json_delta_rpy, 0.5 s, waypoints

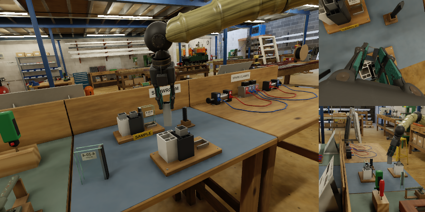R 833 -213 199, 26 -21 -94, -65 -76 0, 29. Camera 348 118 350, 82 -50 -27, -54 -83 -9

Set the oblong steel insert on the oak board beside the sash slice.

{"arm": {"position": {"x": -38.3, "y": 35.6, "z": 29.1}, "rotation": {"roll": 0.0, "pitch": 0.1, "yaw": -33.1}, "grip": 0.00}}
